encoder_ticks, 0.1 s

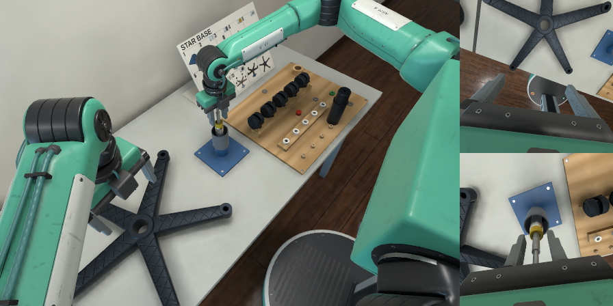R joints 90 32 -99 95 -90 80 -97, 607 -129 184, -1 1 -100, -35 -94 -1, 38. L joints 110 54 -94 110 105 -98 56, 528 270 386, 0 0 -100, 0 -100 0, 110. Torso joints 628. Base. Camera 243 350 843, 32 -47 -82, -85 -52 -3
3073,2417,920,3128,1024,2963,946,38,3304,2667,978,3300,3248,937,2689,110,628,0,0,2048

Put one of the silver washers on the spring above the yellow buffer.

3083,2432,925,3167,1028,2972,969,38,3304,2666,978,3300,3248,937,2689,110,628,0,0,2048
